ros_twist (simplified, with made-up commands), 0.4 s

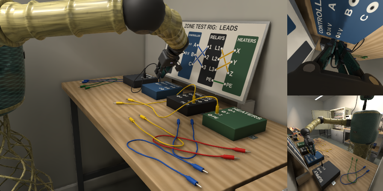R 822 -46 957, -2 67 -74, -100 -4 0, 11. Base. Camera 195 -1133 1230, 42 86 -30, 90 -44 0

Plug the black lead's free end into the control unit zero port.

twist: {linear: {x: -0.006, y: -0.002, z: -0.028}, angular: {x: 0.01, y: -0.01, z: -0.01}}
gripper: {position: 0.000}
cmd_vel: {linear: {x: 0.000, y: 0.000}, angular: {z: 0.000}}
